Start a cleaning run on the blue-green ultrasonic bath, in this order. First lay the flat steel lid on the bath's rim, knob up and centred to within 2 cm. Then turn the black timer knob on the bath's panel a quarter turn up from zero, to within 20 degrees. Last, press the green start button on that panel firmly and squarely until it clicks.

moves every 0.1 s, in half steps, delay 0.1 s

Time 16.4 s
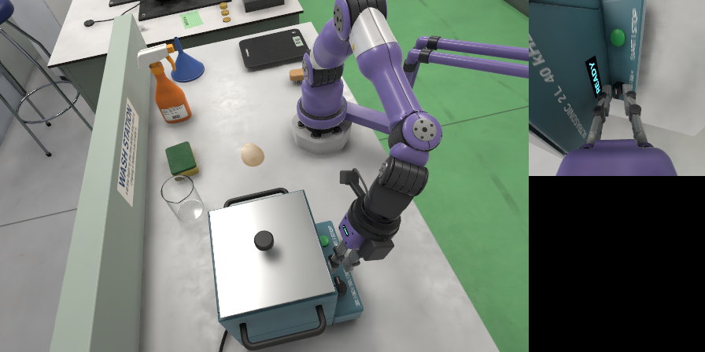C553 R513631312471595488593531519017

R477520560510502493500
R483520541509504495500
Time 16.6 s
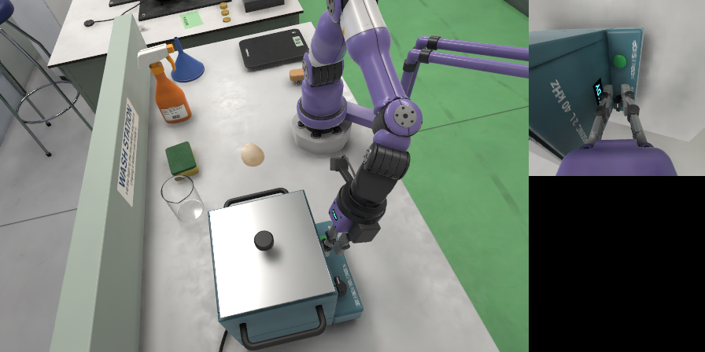C553 R511633319474596491594528520000

R488516524508504498500
R492510511
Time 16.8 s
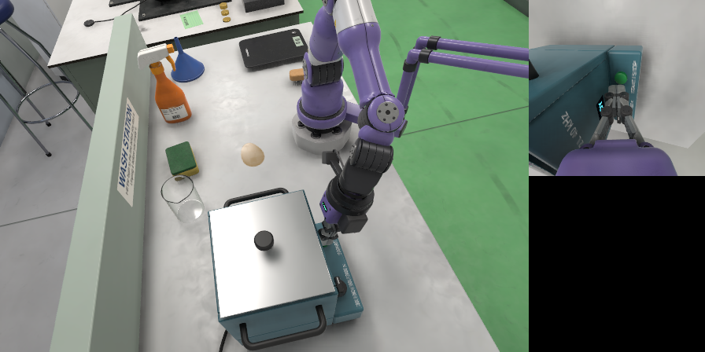C553 R509635321474596494595526519000

R497504504
hold
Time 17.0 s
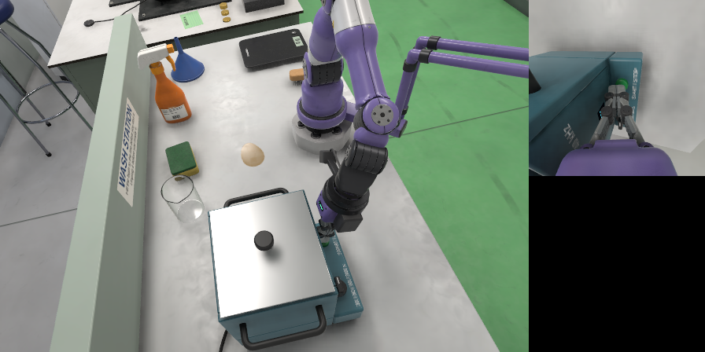C553 R509635322474597495595526519000

hold
R500514500
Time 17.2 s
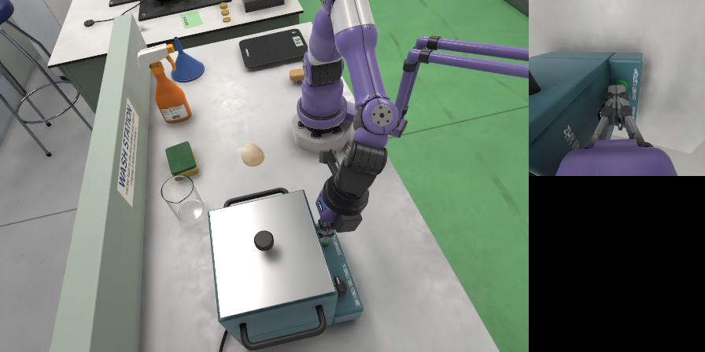C553 R509635322474597495595526519000

R499524498
R500518500
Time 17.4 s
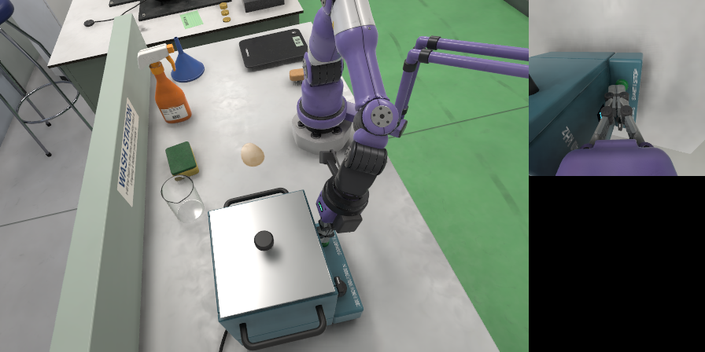C553 R509638322474597495595526519000

R500508500
hold
